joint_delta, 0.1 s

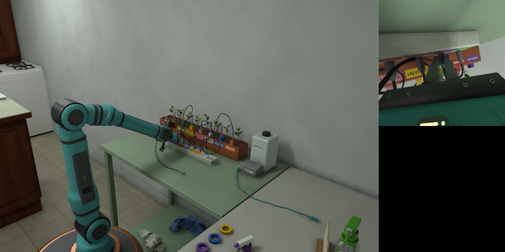R joints -7 -8 128 84 27 -100, 674 178 49, 69 54 -49, -62 79 0, 12. Base. Camera -296 -1232 816, 57 73 -37, 79 -61 1

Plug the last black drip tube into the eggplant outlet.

R500499502510501491512
